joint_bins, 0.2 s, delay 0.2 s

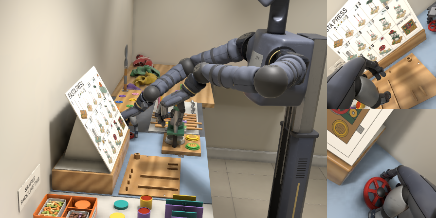R joints 59 34 -82 86 28 -65 75, 619 -169 815, 0 -1 -100, 98 -19 0, 82, tips 16 1 125, 23 101 126, 6 95 125, -10 40 65, -21 39 59. L joints 98 59 -105 129 54 -65 69, 478 185 1003, -1 0 -100, -98 19 1, 35, tips 15 -22 124, 24 -72 126, 7 -72 125, -10 -41 66, -22 -39 59. Torso joints 725. Base. Camera 717 1595 1521, -14 -94 -31, -99 13 6

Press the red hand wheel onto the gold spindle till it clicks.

137 132 125 137 135 122 129 168 128 128 128 128 128 128 128 127 127 128 128 127 128 128 128 129 128 128 129 129 128 128 94 128 128 128 128 128 128 128 128 128 128 128 128 128 128 128 127 128 128 128
